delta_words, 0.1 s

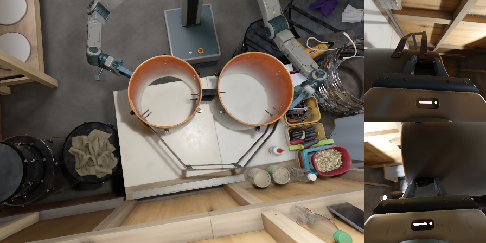R -232 905 335, 88 1 -47, 0 100 2, 46. L 498 924 186, -72 0 -70, 0 -100 0, 46. Camera 1182, 0 99 13, 100 0 0

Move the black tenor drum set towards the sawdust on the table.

R right 15 down 15 away 7 tipnear 2 ccw 1 tipright 2 close 10 L right 10 down 9 away 9 tipnear 1 tipleft 1 close 10
